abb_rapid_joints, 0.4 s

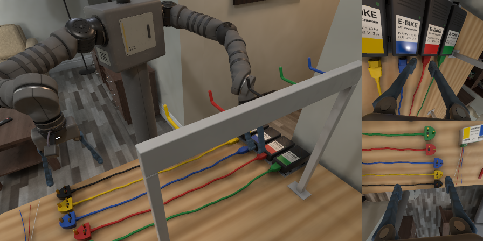R joints 51 75 -40 96 127 -128 74, 466 -530 180, 0 0 -100, -21 -98 0, 124. L joints 83 9 -103 57 90 -62 147, 749 25 52, 44 -12 -89, 86 -25 45, 36. Camera 995 -589 659, -59 54 -60, 70 71 -5
T_ROB_R: MoveAbsJ [50.9,75.1,-40.4,96.0,127.5,-127.9,73.7], vmax, fine, tool0;
T_ROB_R: g_MoveTo 124.0;
T_ROB_L: MoveAbsJ [82.9,9.4,-103.1,56.9,90.4,-61.5,146.8], vmax, fine, tool0;
T_ROB_L: g_MoveTo 35.5;

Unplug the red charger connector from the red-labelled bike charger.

T_ROB_R: MoveAbsJ [50.9,75.1,-40.4,96.0,127.5,-128.0,73.8], vmax, fine, tool0;
T_ROB_L: MoveAbsJ [78.9,7.8,-103.3,51.6,82.1,-51.7,144.4], vmax, fine, tool0;
T_ROB_L: g_MoveTo 0.0;
